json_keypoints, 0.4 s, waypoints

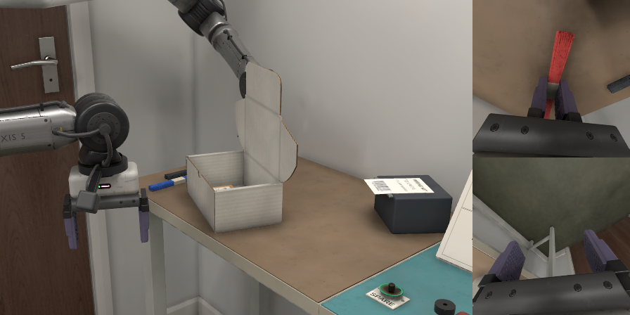R 225 -322 100, 1 0 -100, -95 -30 0, 92. L 412 246 40, 2 1 -100, -99 13 -2, 16. Base. Camera 497 -1054 480, -10 94 -32, 99 11 0
{"right": {"points": [224.8, -322.2, 219.8, 278.6, -305.4, 100.0, 172.2, -339.5, 99.6]}, "left": {"points": [409.6, 245.0, 160.2, 393.8, 248.6, 40.0, 429.5, 243.8, 40.5]}, "base": [0.0, 0.0, 0.000]}

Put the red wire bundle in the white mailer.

{"right": {"points": [224.6, -321.9, 219.6, 278.5, -305.5, 99.8, 172.0, -339.5, 99.4]}, "left": {"points": [323.4, 249.0, 192.7, 309.4, 250.5, 72.4, 341.5, 250.4, 73.0]}, "base": [0.1, 0.1, 0.000]}
